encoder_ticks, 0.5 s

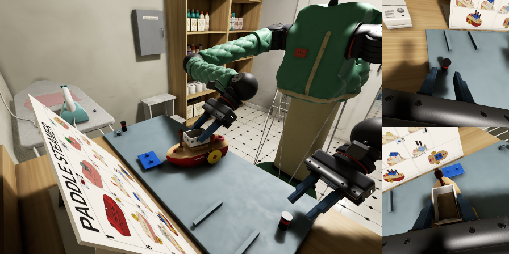R joints 76 20 -83 96 -154 88 84, 912 51 996, 76 -14 -63, -18 -98 0, 47. L joints 62 64 -70 107 -132 45 39, 880 372 960, 74 -20 -64, -26 -97 0, 35. Torso joints 685. Camera 1235 442 1300, -53 -70 -48, -80 60 1
2911,2277,1107,3141,296,3055,3009,47,2756,2772,1257,3265,548,2563,2487,35,685

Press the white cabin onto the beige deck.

2908,2275,1104,3137,297,3049,3004,37,2756,2772,1257,3265,548,2563,2487,35,685
